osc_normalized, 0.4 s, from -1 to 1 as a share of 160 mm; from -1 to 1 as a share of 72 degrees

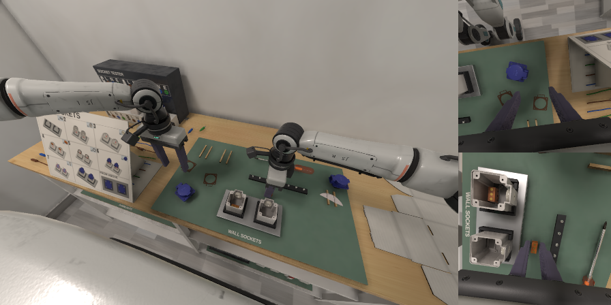R 454 -28 37, 0 0 -100, 100 1 0, 22. L 406 310 115, 0 0 -100, -1 100 0, 68. Base. Camera 145 25 546, 64 21 -74, 31 -95 0

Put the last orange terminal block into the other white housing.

[0.001, -0.026, 0.000, 0.000, 0.000, 0.000, 0.72, 0.000, 0.000, 0.000, 0.000, 0.000, 0.000, -0.06, 0.000, 0.000, 0.000]
